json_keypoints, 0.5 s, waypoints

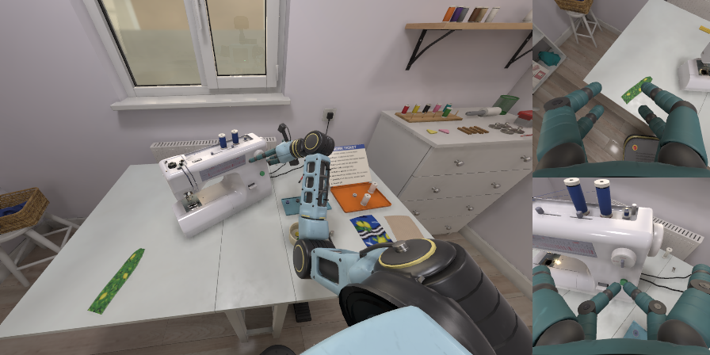R 587 -379 1003, 83 20 -53, 23 -97 0, 112, tips 19 -92 115, 19 92 115, -19 10 132, -19 -8 131. L 473 291 1079, 64 5 -77, 9 -100 0, 51, tips 19 34 131, 19 -33 131, -19 -33 131, -19 33 131. Base. Head -34 40. Camera 122 -47 1373, 63 -43 -65, -57 -82 0
{"right": {"points": [488.3, -402.5, 1066.2, 572.1, -315.1, 1002.4, 602.6, -443.2, 1002.8], "thumb": [18.5, -92.1, 115.1], "index": [18.6, 91.9, 115.2], "middle": [-18.6, 10.2, 131.9], "ring": [-18.6, -7.9, 131.4]}, "left": {"points": [396.6, 284.4, 1171.5, 476.5, 255.5, 1079.6, 470.4, 326.0, 1079.4], "thumb": [19.0, 33.6, 130.9], "index": [18.6, -33.4, 130.9], "middle": [-18.6, -33.3, 130.9], "ring": [-18.6, 33.4, 131.1]}, "base": [0.0, 0.0, 0.000], "head": [-0.601, 0.701]}

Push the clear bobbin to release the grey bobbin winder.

{"right": {"points": [581.1, -397.9, 1135.1, 656.9, -302.9, 1072.2, 698.7, -427.7, 1071.9], "thumb": [18.5, -92.2, 115.0], "index": [18.6, 91.4, 115.2], "middle": [-18.6, 8.7, 131.3], "ring": [-18.6, -7.6, 131.3]}, "left": {"points": [396.9, 284.4, 1171.4, 476.6, 255.5, 1079.4, 470.5, 325.9, 1079.2], "thumb": [19.0, 34.0, 131.0], "index": [18.6, -34.1, 131.3], "middle": [-18.6, -33.7, 131.2], "ring": [-18.6, 33.5, 131.3]}}
